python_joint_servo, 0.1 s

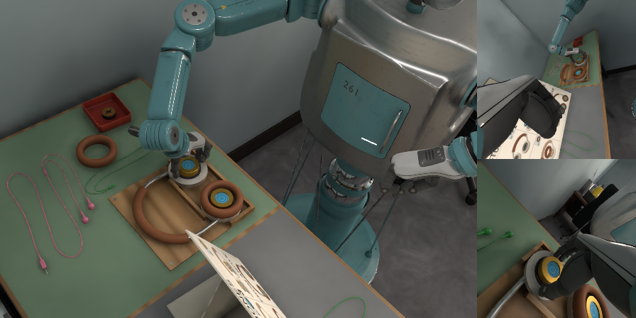R joints 89 32 -105 68 111 -100 -146, 457 -259 42, 0 0 -100, -100 -2 0, 67, tips 15 5 125, 21 88 126, 4 87 125. L joints 110 71 -77 130 105 -69 7, 386 202 308, 0 0 -100, -57 82 0, 0, tips 21 -44 80, 18 -45 123, 6 -44 75. Torso joints 292. Base. Camera 1004 285 969, -53 -38 -75, -67 73 10
right.servo_j([1.556, 0.552, -1.838, 1.184, 1.945, -1.737, -2.552])
right.gripper.move(0.067)
right.move_thumb(0.015, 0.005, 0.125)
right.move_index(0.021, 0.088, 0.126)
right.move_middle(0.004, 0.087, 0.125)
left.servo_j([1.917, 1.240, -1.341, 2.265, 1.829, -1.209, 0.117])
left.gripper.move(0.000)
left.move_thumb(0.021, -0.044, 0.080)
left.move_index(0.018, -0.045, 0.123)
left.move_middle(0.006, -0.044, 0.075)
torso.move(0.292)
base.move(0.000, 0.000, 0.000)

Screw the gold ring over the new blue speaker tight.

right.gripper.move(0.059)
right.move_thumb(0.015, 0.009, 0.125)
right.move_index(0.021, 0.084, 0.126)
right.move_middle(0.004, 0.083, 0.125)
left.move_thumb(0.021, -0.044, 0.081)
left.move_index(0.017, -0.047, 0.124)
